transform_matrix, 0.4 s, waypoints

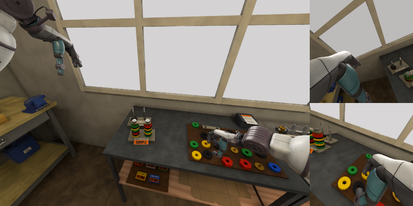R 630 -277 95, -3 29 -96, 99 11 1, 33, tips 23 21 138, 24 95 140, 9 54 93. L 669 461 531, 0 0 -100, -99 -17 0, 119, tips 22 14 152, 30 -130 154, 6 -130 154. Base. Camera 172 9 661, 85 9 -52, 10 -99 0
right matrix: -0.104 0.994 -0.025 0.630 0.952 0.107 0.289 -0.277 0.290 0.006 -0.957 0.095; gripper: 0.033; thumb: 0.023 0.021 0.138; index: 0.024 0.095 0.140; middle: 0.009 0.054 0.093
left matrix: 0.171 -0.985 0.003 0.669 -0.985 -0.171 -0.001 0.461 0.001 -0.003 -1.000 0.531; gripper: 0.119; thumb: 0.022 0.014 0.152; index: 0.030 -0.130 0.154; middle: 0.006 -0.130 0.154
base: 0.000 0.000 0.000

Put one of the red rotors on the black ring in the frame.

right matrix: -0.086 0.996 -0.024 0.585 0.953 0.089 0.290 -0.374 0.291 0.002 -0.957 0.054; gripper: 0.034; index: 0.024 0.096 0.140
left matrix: 0.171 -0.985 0.002 0.669 -0.985 -0.171 0.000 0.461 0.000 -0.002 -1.000 0.530
